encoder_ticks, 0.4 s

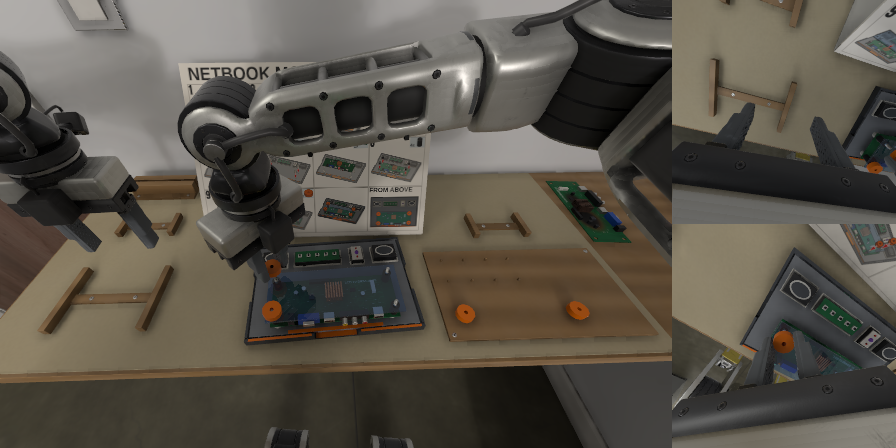R joints 102 -5 -98 93 -79 80 -138, 328 111 939, 0 0 -100, 82 -58 0, 24. L joints 127 79 -122 124 -82 90 52, 339 326 964, 0 0 -100, 15 -99 0, 70. Torso joints 382. Base. Head 4 47. Camera 120 5 1255, 68 4 -73, 7 -100 0
3203,1986,930,3101,1151,2962,472,24,3492,2941,657,3464,1114,3067,2644,70,382,0,0,2048,2091,2583

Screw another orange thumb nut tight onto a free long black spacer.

3202,1988,928,3107,1148,2959,475,14,3492,2942,657,3464,1114,3067,2644,70,382,0,0,2048,2091,2583
